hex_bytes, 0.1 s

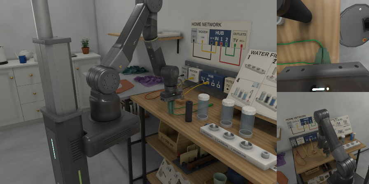R 167 517 1143, 3 100 -4, -89 0 -46, 3. Base. Camera 1344, -1 33 94, 100 3 0

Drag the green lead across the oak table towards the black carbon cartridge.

803805809800800800FFF800800800
